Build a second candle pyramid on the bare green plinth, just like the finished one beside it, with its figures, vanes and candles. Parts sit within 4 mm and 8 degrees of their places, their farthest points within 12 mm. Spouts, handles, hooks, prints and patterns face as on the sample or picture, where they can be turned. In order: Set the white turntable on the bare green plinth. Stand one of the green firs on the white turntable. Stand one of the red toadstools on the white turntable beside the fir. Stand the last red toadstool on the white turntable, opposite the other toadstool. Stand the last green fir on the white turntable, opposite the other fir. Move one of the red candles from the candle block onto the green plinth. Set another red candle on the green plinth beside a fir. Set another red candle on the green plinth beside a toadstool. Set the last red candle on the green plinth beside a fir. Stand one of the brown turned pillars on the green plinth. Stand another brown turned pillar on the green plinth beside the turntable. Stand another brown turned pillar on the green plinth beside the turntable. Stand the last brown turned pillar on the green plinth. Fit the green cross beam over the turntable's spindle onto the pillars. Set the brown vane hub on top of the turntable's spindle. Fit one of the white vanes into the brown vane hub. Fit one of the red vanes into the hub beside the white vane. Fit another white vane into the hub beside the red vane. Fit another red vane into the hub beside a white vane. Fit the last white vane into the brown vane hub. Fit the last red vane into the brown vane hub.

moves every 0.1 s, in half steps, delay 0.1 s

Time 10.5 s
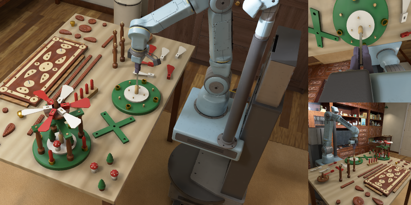C544 R501752557500600501536499593006e573665569

hold
hold
hold
hold
R499486497
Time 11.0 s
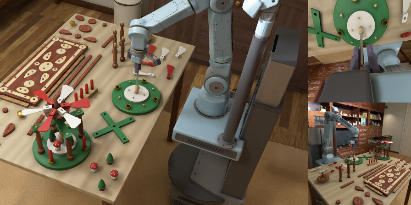C544 R500752557499600500536500593016e573665569

R498472495
R500458496
R501452498
R501456498
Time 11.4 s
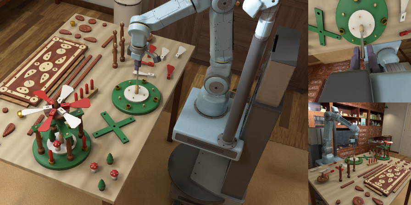C544 R500747556499600500536500593016e575665568

R497464490500498500526
R492474469
R489482445502494501500
R484486417501484503500
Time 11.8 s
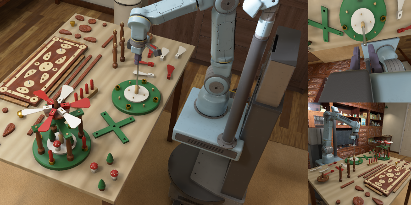C544 R499738554499600500535500594023e577665567

R481490397500476504500
R480500388502466507500
R480506388503458510500
R480512388500452511500e447514489
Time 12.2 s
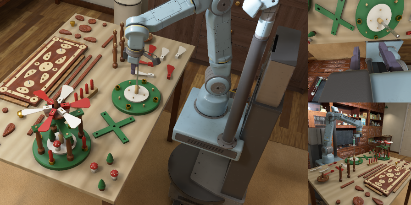C544 R495736533496600502518499598042e570666565

R481518390498450512500
R481526395498450512500
R484532394498450512500
R485536396497452509500
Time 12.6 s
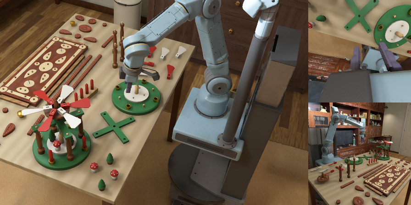C544 R491740509487599498481499598042e557670561

R487540397496450511500
R487544397494450511500
R487546397494450511500
R483546396492450510500
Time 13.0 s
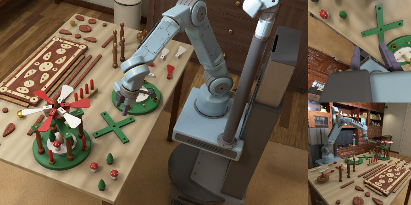C544 R488749486482598490446499584042e545676553

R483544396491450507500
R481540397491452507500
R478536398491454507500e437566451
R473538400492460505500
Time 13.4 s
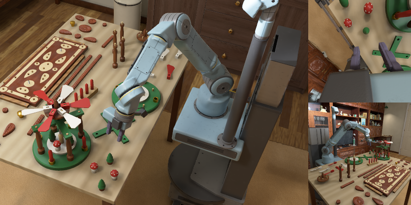C544 R485758463483596478419499559042e531687543

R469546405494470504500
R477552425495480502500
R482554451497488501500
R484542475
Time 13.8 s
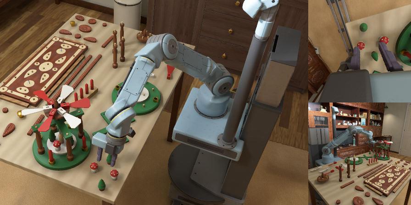C544 R480768442487594470407499538042e521703530

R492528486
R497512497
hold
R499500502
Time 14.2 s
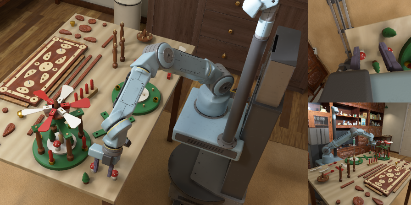C544 R478774439487594469407499536042e519708526

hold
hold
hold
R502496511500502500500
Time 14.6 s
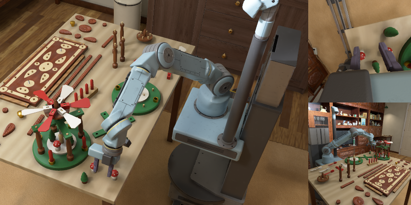C544 R478774439487594469407499536042e519708526

R507492526500506500500
R511488545498520499500
R514486561498534499500
R517482575500546500500
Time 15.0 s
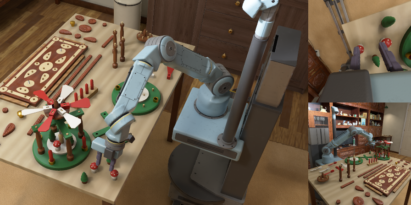C544 R480772446484594470411500546042e520703530

R521484576500552500500
R518498571500546500500e542450531
R513514558500534500500
R505522538500520500500
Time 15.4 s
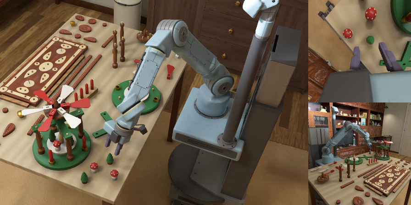C544 R484771462474594476432500573042e530690538

R504520517500508500500
R500512506
hold
hold
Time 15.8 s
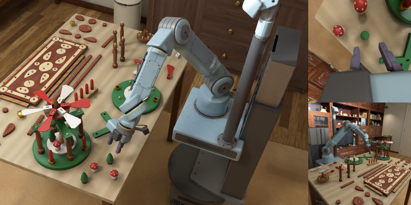C544 R484774466473594478437500577042e532688540

hold
R495518496
R490536492
R487544489
R487544489
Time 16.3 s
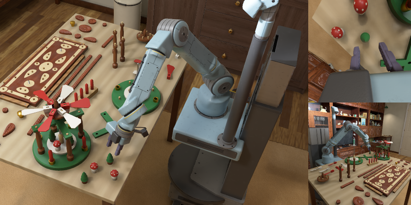C544 R483778465473594478437500577042e530690538

R488540491
R489534494
R493524497
R492516499
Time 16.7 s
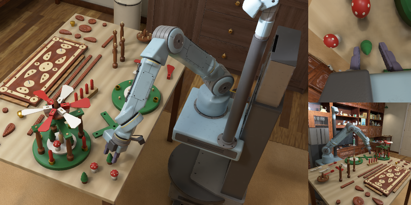C544 R481787463473594478436500577042e526695534

R495508502
hold
hold
R500500500500502500460
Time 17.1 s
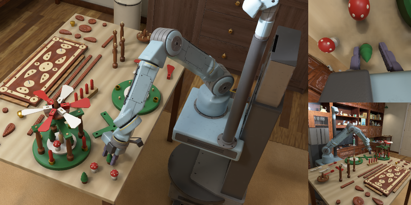C544 R479789463473594478437500577042e525696534

R500500500500502500460
R501500498500500500462
hold
hold
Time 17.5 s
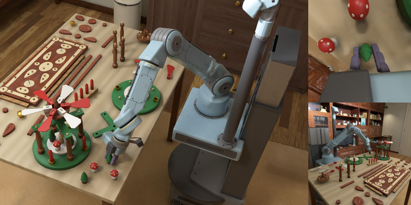C544 R479789463473594478437500578026e526696533

hold
hold
hold
R500486500
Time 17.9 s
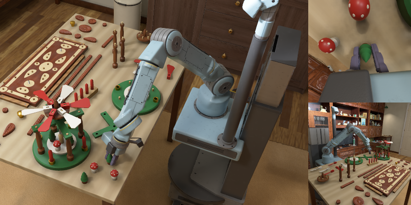C544 R480789463473594478437500578025e526696533

R499468502
R502444507
R504424512
R511408528501496498500
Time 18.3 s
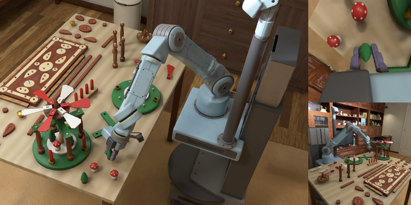C544 R480780464473594478437500578025e527693536

R515400546501490498500
R520408567500480500500
R523420581500470500500
R521440587500464500500
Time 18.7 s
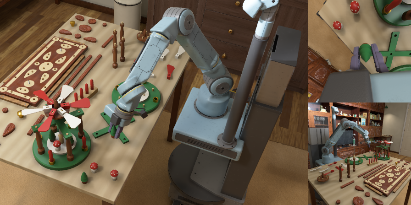C544 R483760475475594476429500570025e536683549

R516454589500458500500e548466571
R511466590500456500500e543472561
R508472588500458500500e529484566
R503476591501458498500
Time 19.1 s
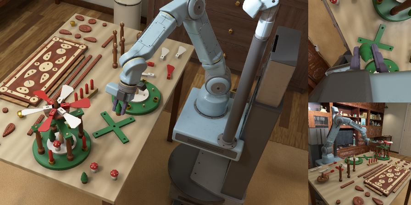C544 R487750495484594469411499545025e545675565

R499480594501456498500
R497482599500452500500
R493484606500450500500
R492486608500450500500
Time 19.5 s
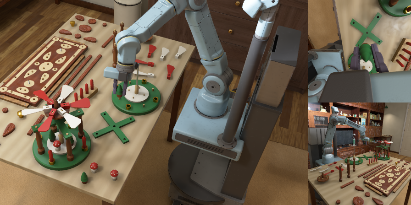C544 R487745516495594466401500513025e549674581

R490488614500448500500
R492492612500450500500
R495496611500450500500
R502500610500450500500
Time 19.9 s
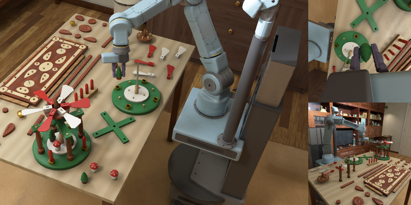C544 R485743540508594467403500476025e549678597

R513510597500454500500
R525526576503460499500
R534552551503462499500
R534576534500466500500
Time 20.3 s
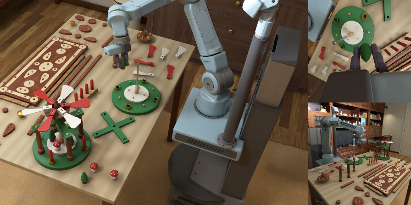C544 R489747559519594472416500445025e550682609

R527596519500472500500e479534539
R520606510500478500500e465540536
R512596502500488500500e465536525
R506576500499494502500
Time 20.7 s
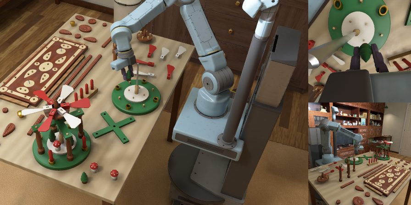C544 R494768563525594476429501430025e546689617

R502552501
R500530500
R501512498
hold
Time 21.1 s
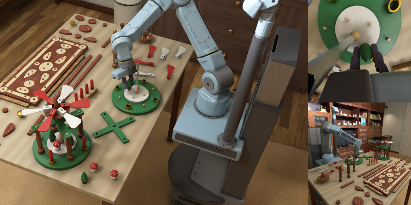C544 R495778563524594476430500429025e541694620

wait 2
R500500500
R500504500501500498500
R499508502
R499510502
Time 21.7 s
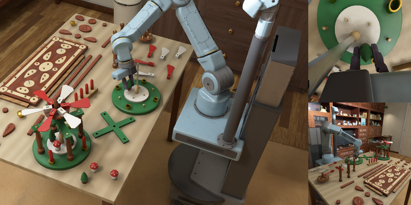C544 R495778563525594476430500429025e540694619

R502510501
R501510498
R500512500
R500514500
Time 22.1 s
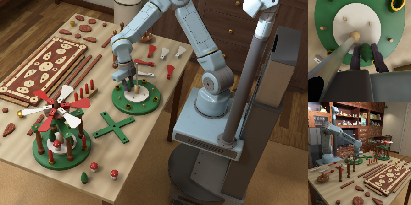C544 R495780563525594476430500429025e539695620

R500512500
R500510500
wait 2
R502502501
R502500501
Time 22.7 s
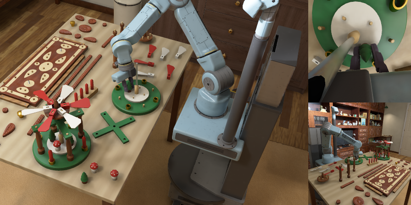C544 R495782563525594475430500429025e538696620

R502498501502498501500
R502498501500498500510
R500500500501500498508
hold
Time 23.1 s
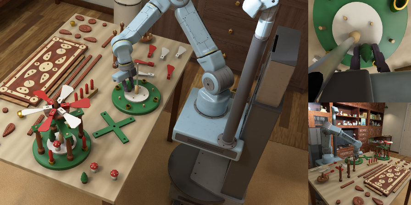C544 R495781563525594476430500429032e539696620

R500500500500500500500
hold
hold
hold
R498488506
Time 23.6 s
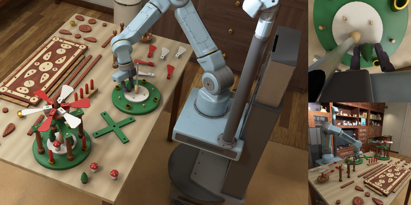C544 R495781563525594476430501429033e539696620

R497476509
R493462512
R487450512500500500510
R483438506
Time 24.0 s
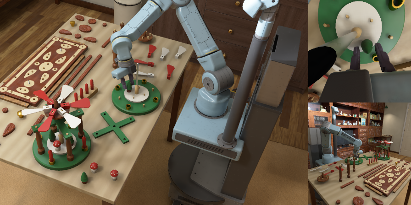C544 R495776565525594476430501429033e541694620

R478432496
R477436476
R476444455
R479458426
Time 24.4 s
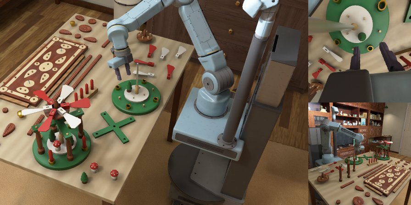C544 R490762564525594476430501429043e543690616

R482472404
R487488386500504500500
R492500384500510500500e454508447
R499510382500514500500
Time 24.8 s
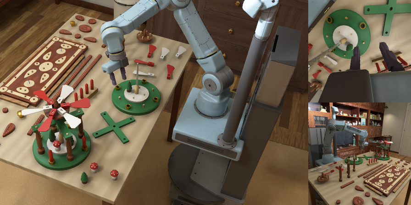C544 R486756544525594476429501430043e536689604

R503516382500518500500
R510522380499522502500
R515526386499524502500
R520528388500524500500
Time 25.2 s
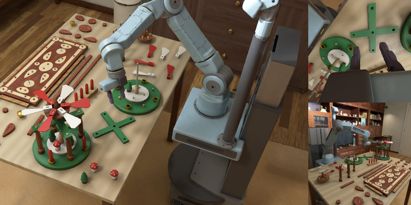C544 R487759518521594473421501439043e527690591

R523530387500524500500
R525532388499522502500
R522532389499522502500
R512532387499522502500
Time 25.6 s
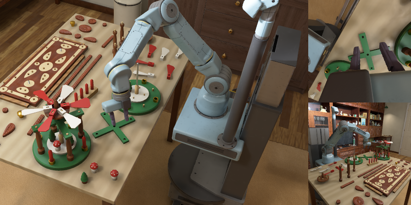C544 R492765493516594470411501454043e523691574

R501528387500520500500
R487522391500516500500
R477518395499510502500
R473514413499504502500e476546427
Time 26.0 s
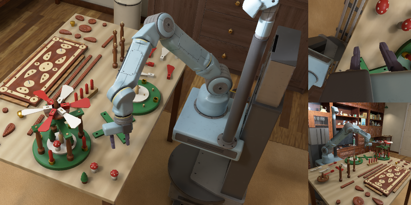C544 R492772469512594468405501468043e518696554

R473512435
R480514461
R491512478
R495506490
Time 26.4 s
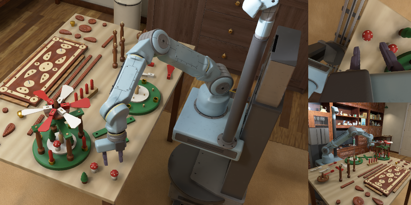C544 R487775453511594468405500469043e514705541

hold
hold
hold
R501516496
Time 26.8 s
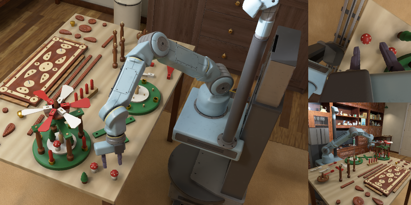C544 R487775452510594468405500469043e514706539

R503532493
R504538489
R504534489
R500528489
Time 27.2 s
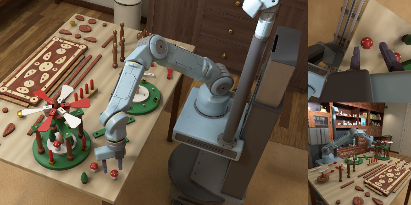C544 R487782450510594468405500469043e513708538

R496520492
R498510495
hold
hold
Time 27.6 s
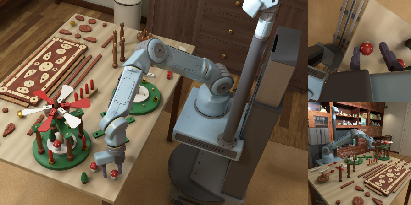C544 R487785449510594468405500469043e512711536

R500500500500500500460
R500500500500500500460
R500500500500500500460
hold
hold
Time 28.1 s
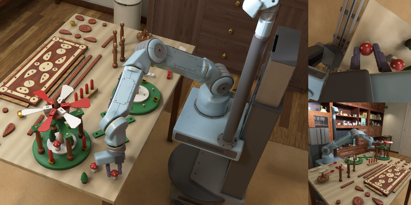C544 R487785449510594468405500469028e512711536

hold
hold
hold
R499488502
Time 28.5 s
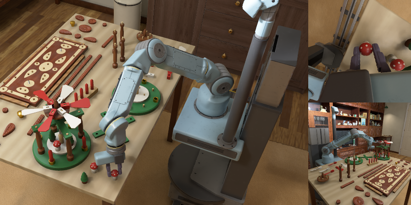C544 R487785449510594468405500469028e512711536

R502474507
R512462524
R523456547
R531450571
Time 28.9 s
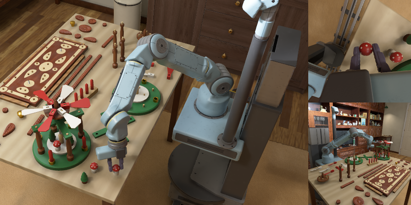C544 R489779452510594468405500469028e513707538

R539450589
R543452601
R544456606e550440595
R543458608e556444596
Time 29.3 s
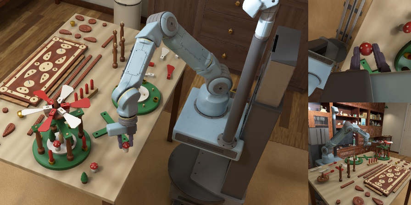C544 R497769472510594468405499470028e521693555

R542460610e564448592
R541462609e576448582
R539466608501502498500e600442559
R536468603501506498500e624436529
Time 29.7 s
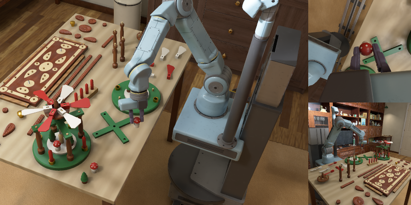C544 R506760496510594468405500470028e536681575

R534468604500510500500e640438503
R530472598500512500500e639448475
R525474588501512498500e631460446
R524474586501514498500e620472423
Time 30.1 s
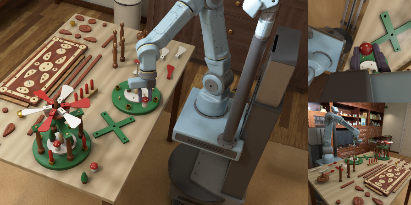C544 R514754518508594467403500478028e565668577

R522474589500514500500
R519472597500516500500
R517470604500518500500
R516468613500518500500
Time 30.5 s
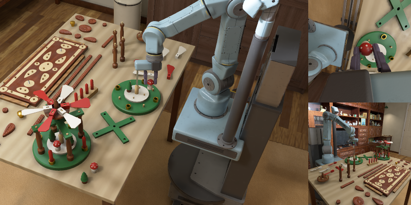C544 R518748538504594467401500490028e588664559

R506468609500516500500
R492472597500514500500
R478484577501512498500
R469500555501510498500
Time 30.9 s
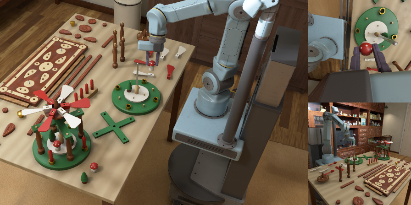C544 R519742560499594466400500502028e592664555

R460530532502508501500
R460558517501508503500
R466584506
R477602500500502500500
